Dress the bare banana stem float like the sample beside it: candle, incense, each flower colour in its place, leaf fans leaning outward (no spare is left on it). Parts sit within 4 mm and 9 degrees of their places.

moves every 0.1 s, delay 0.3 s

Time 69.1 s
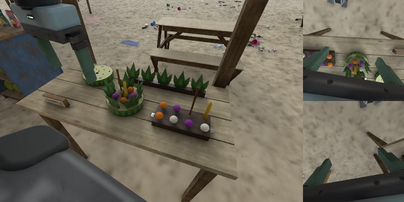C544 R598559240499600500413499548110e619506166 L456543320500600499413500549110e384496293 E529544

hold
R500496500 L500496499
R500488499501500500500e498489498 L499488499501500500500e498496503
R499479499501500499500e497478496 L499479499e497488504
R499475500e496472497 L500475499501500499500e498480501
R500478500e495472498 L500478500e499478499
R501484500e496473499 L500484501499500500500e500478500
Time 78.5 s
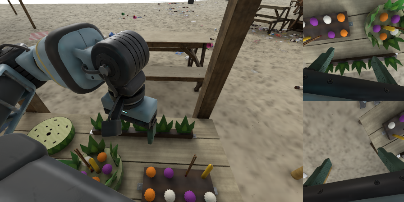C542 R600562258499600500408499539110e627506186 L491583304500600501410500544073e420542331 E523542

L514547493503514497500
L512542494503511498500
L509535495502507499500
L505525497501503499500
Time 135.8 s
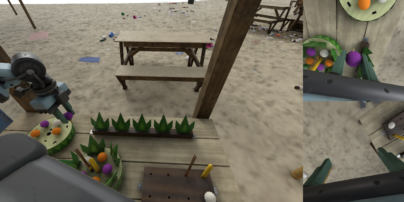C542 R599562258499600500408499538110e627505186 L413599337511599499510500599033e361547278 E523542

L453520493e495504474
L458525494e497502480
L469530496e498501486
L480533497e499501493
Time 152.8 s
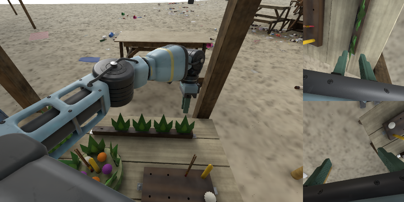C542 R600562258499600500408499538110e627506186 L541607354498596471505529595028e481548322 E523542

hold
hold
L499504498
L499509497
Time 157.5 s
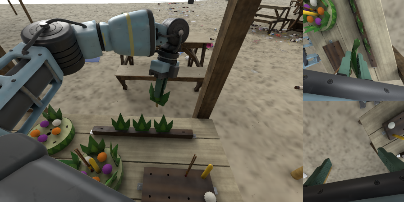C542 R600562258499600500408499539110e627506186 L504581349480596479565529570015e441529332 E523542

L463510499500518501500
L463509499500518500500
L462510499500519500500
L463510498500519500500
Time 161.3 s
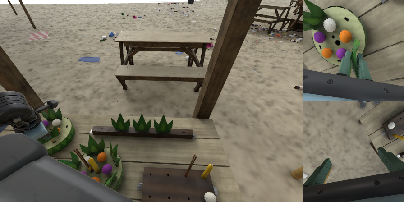C542 R600562258499600500408499539110e627506186 L396617330481596522567529432015e357553260 E523542

L500510500
L500509500
L500508500
L500506500
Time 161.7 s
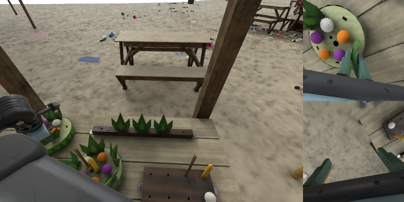C542 R600562258499600500408499539110e627506186 L396621330481596522567529432015e357552261 E523542

L500503500
hold
hold
L500501500500500500513
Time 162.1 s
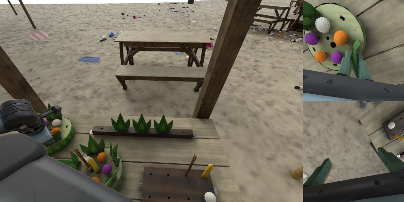C542 R600562258499600500408499539110e627506186 L396624330481596522567529432015e357552262 E523542

hold
hold
hold
hold
hold
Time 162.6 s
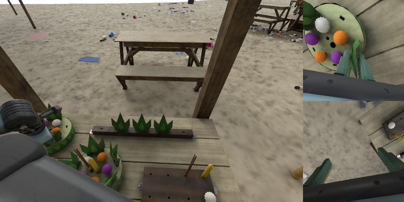C542 R600562258499600500408499539110e627506186 L396624330481596522567529432028e357552262 E523542

hold
L502493498e500504497
L504483496
L506469493
L508460491499500500500
L511462494e500503500
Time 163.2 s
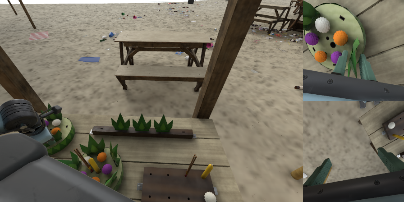C542 R600562258499600500408499539110e627505186 L396622330481596522567529432028e357553260 E523542

L514470501499501499500
L522480514498504498500
L530488526496508497500
L533495531493512495500
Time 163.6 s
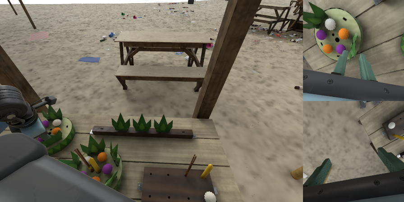C542 R600562258499600500408499538110e627506186 L401605327482596522567528431028e357554260 E523542

L532499530491514494500
L530501527491515494500
L530502525491516494500
L531502523490516495500
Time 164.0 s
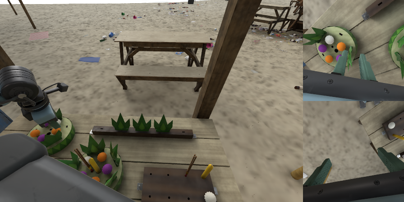C542 R600562258499600500408499539110e627506186 L413602337490598516558519421028e361549280 E523542

L532501521490515496500
L534501518490515496500e527490538
L535501515490516496500e529490536
L535501512490516497500e532491535
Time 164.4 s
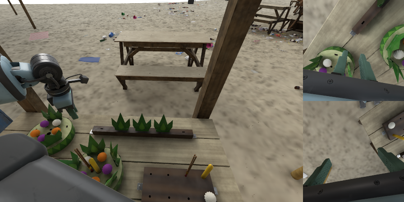C542 R600562258499600500408499539110e627506186 L427603348500600502538502408028e371545298 E523542

L536502509489515499500
L540500508489515499500
L543502507490514499500
L543505506492511500500
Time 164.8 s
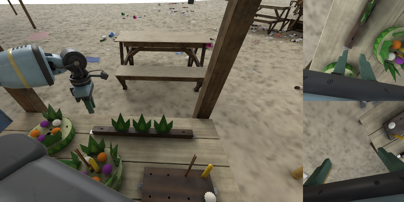C542 R600562258499600500408499538110e627506186 L442603354503599485515485402028e385541313 E523542

L539507505495507500500
L527508503498504500500
L514508500
L505506499
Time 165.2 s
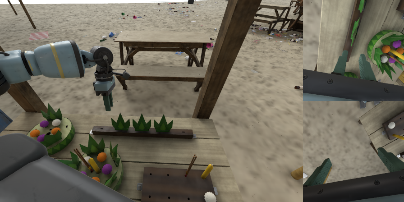C542 R600562258499600500408499539110e627505186 L460605357499596471497471404028e403541325 E523542

hold
hold
hold
L500503499
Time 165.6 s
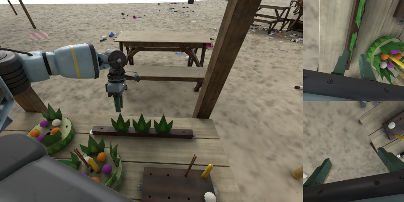C542 R600562258499600500408499539110e627506186 L466608357498595470495470405028e407543327 E523542

L500508498
L500517495
L499523493
L499527492
L500527492
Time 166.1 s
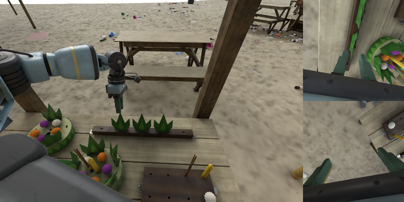C542 R600562258499600500408499539110e627506186 L466610356499595470495470405028e407544327 E523542

L500525492e501506500
L499521493
L500514496
L500509497
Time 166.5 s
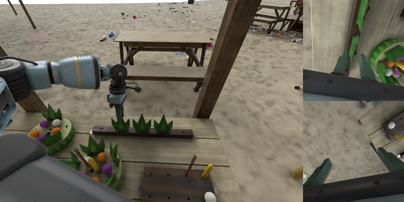C542 R600562258499600500408499539110e627505186 L466622353498595470495470405028e406548326 E523542

L500504499
hold
hold
L500499500500500500497
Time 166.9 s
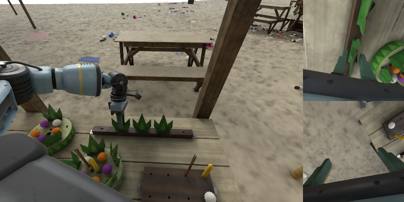C542 R600562258499600500408499539110e627506186 L466628351499595470495470405028e406550327 E523542

hold
L500500500500500500497
hold
L500500500500500500497
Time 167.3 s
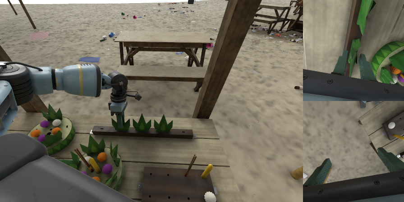C542 R600562258499600500408499539110e627506186 L466628351499595470495470405025e406550327 E523542

hold
L500500500500500500497
hold
L500500500500500500497
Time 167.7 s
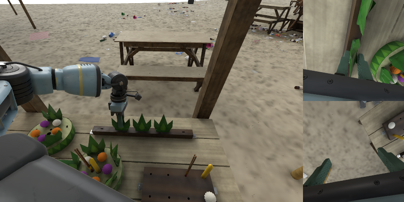C542 R600562258499600500408499539110e627506186 L466628351499595470495470405019e406550326 E523542

hold
L500500500500500500497
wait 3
L500492500
L500483500
L498471500
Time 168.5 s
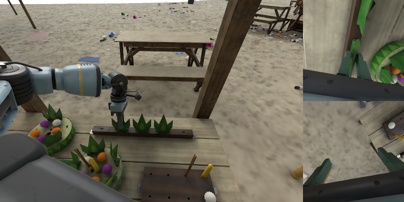C542 R600562258499600500408499539110e627506186 L466628351499595470495470405015e406550326 E523542

L493462499500499500500
L482462499500496500500
L469468498500492500500
L459475498499488500500
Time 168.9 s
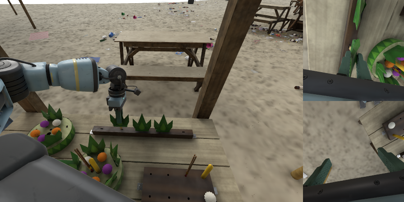C542 R600562258499600500408499539110e627506186 L465616351499596470495470405015e403546325 E523542

L455481497499485500500
L457487497500483500500
L460490498500482500500
L461493498499482501500
